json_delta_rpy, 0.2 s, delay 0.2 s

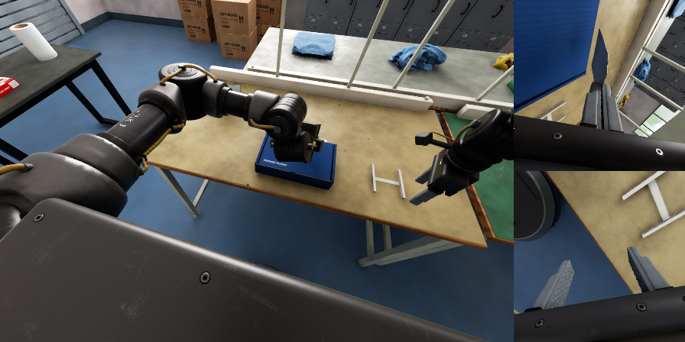R 476 -334 173, -1 0 -100, 94 -34 -1, 70. L 587 -39 170, 77 -30 -56, 59 1 81, 0. Base. Head 17 56. Camera 118 21 622, 54 16 -83, 29 -96 0

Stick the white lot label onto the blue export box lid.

{"left": {"position": {"x": -2.0, "y": 0.9, "z": -12.4}, "rotation": {"roll": -0.2, "pitch": 0.2, "yaw": -0.2}}}
